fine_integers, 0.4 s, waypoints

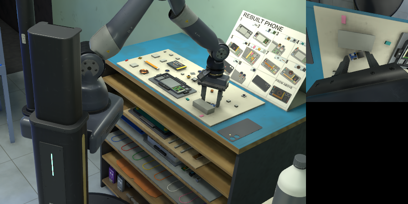R 288 -417 21, 0 0 -100, 17 99 0, 51. Base. Camera -1205 -588 879, 83 23 -51, 29 -95 6
28794,-41729,2112,2613,31288,4,5095,0,0,0

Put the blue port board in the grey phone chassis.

28820,-41681,1953,2572,31287,2,3983,-3,-5,2
